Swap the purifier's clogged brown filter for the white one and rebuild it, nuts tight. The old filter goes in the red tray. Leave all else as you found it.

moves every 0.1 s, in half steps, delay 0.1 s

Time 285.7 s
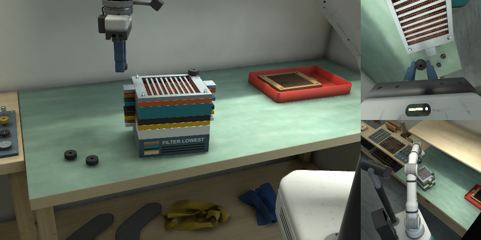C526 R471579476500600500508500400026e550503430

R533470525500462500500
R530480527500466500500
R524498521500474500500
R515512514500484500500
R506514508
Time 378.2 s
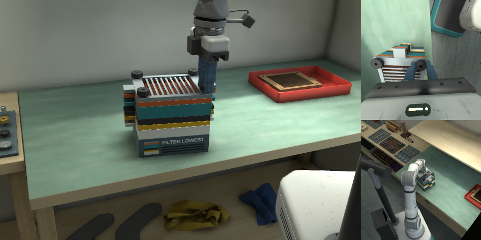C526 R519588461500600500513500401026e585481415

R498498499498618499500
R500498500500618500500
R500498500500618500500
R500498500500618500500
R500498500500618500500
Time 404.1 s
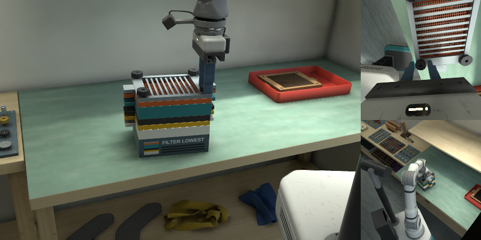C526 R519588461501600500469501595035e584482416

R500500500500392500500
R501500498500390500500
R500500500499390502500
R500500500499390502500
R500500500500392500500
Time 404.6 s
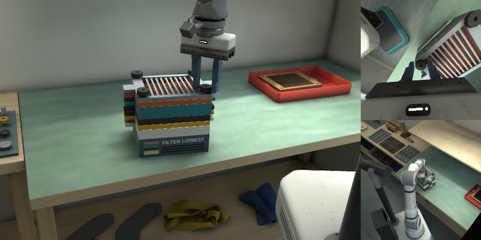C526 R519588461500600500404500529035e584481415

R500498500500392500500
R500498500500390500500
R502500501500414500500
R500500500500456500500
hold
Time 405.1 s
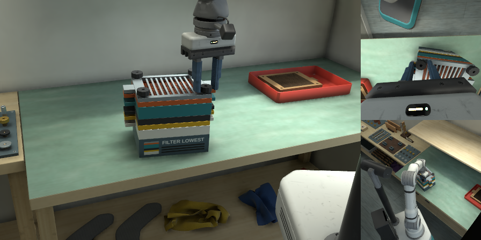C526 R519588461500600501411500454035e584481415

R500500500500498500500
R500500500500500500465
hold
hold
hold
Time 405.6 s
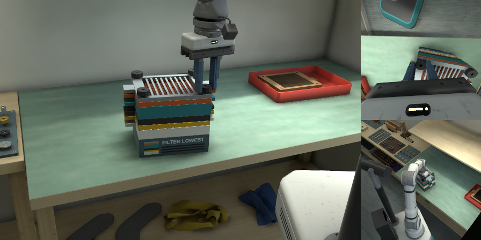C526 R519588461500600501412500453027e584481415

hold
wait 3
R500500500500528500500
R500500500500554500500
R500500500500570500500
R501500498500572500500
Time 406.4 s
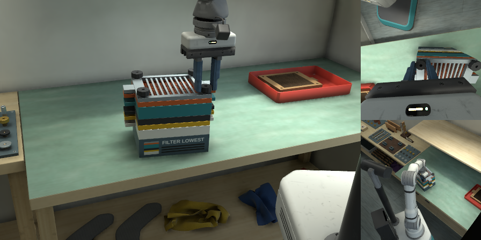C526 R519588461500600500402500481027e584481415

R501500498500570500500
R500500500500570500500
R500500500500572500500
R500500500500572500500
R500500500500572500500
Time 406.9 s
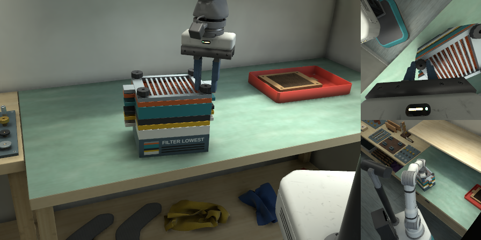C526 R519588461500600500408500540027e584481415

R500500500500568500500
R500500500500546500500
hold
hold
hold
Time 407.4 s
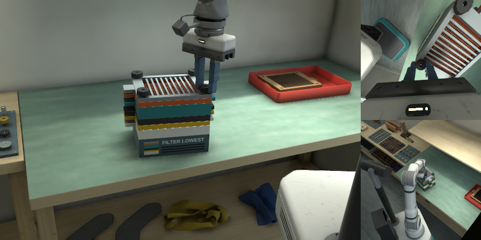C526 R519588461500600500425500566026e584481415

hold
R500500500501530498500
R500500500501558498500
R500500500500572500500
R500500500500574500500
R500498500500574500500
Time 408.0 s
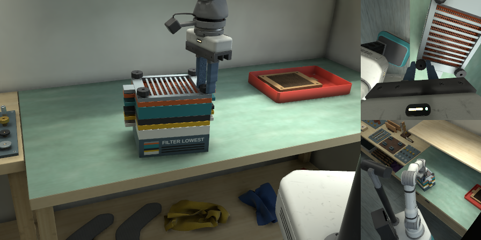C526 R519588461500600500460500592028e584482415

R500498500500568500500
R500500500500544500500
hold
hold
R500500500500504500500
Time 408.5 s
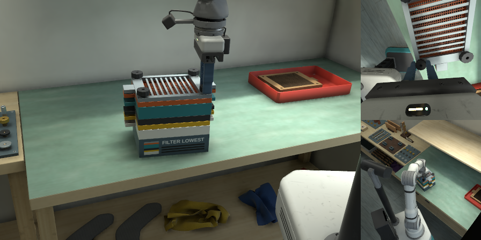C526 R519588461500600500490500600027e584481415

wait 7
R500502500500502500510
R500502500500502500509
hold
hold
hold
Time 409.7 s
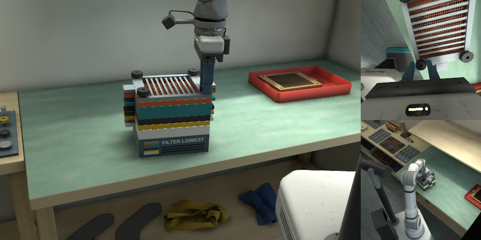C526 R519588461500600500491500600036e584482416

R500498500
R500498500500478500500
R500500500500438500500
R500500500500406500500
R500500500500396500500
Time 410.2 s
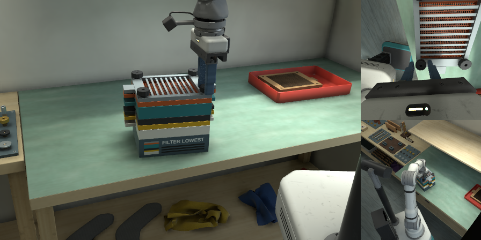C526 R519588461501600500456500590036e584482415

R500500500498394501500
R500500500498394501500
R500500500500394500500
R500500500502394501500
R500500500500416500500
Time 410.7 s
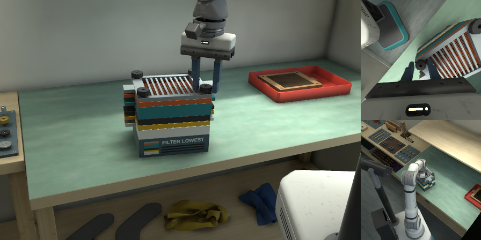C526 R519588461500600500402500517036e584482415

R500500500500456500500
hold
hold
R500498500500500500464
hold
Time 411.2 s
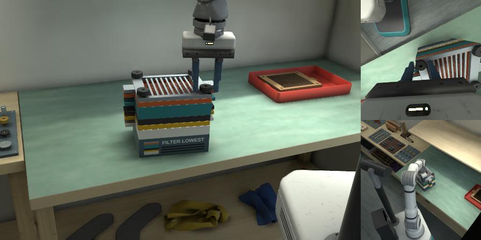C526 R519588461501600501400501498036e584482415

hold
R500500500
hold
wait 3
R500500500500530500500
R500500500500556500500
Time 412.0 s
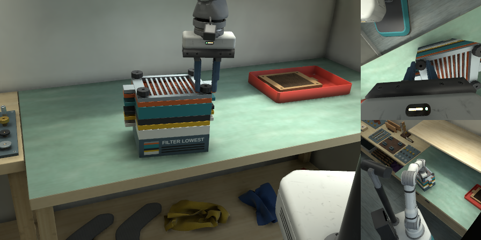C526 R519588461500600500400500504027e584482415

R500500500500572500500
R500500500500572500500
R500500500500574500500
R500500500500570500500
R500500500500546500500
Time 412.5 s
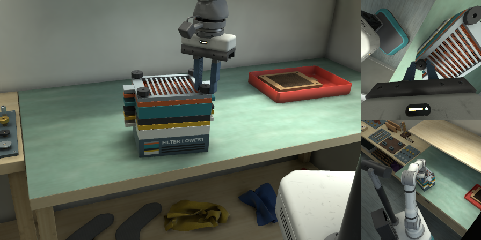C526 R519588461500600500420500560027e584482415

R500500500500520500500
hold
hold
R500500500500528500500
R500500500500556500500
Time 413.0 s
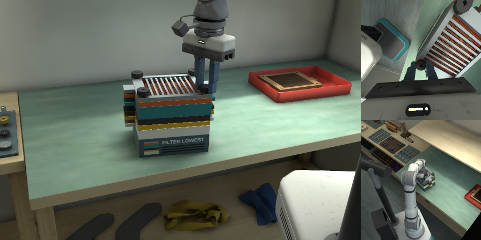C526 R519588461500600500430500571027e584482415

R500500500501572498500
R500500500501574498500
R500500500500574500500
R500500500500568500500
R500500500500544500500
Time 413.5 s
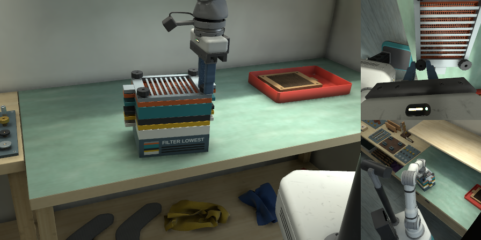C526 R519588461500600500483500598027e584482416

R500500500500520500500
hold
hold
R485500509
R469500517
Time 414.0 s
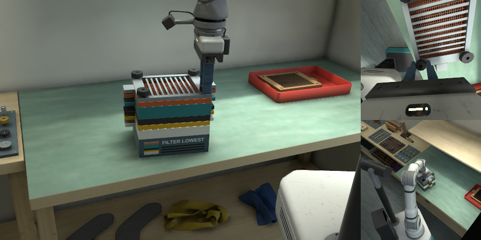C526 R519588461501600500490500600027e583482416

R450500526
R445500529
R445500527
R445500527
R443500526499498502500
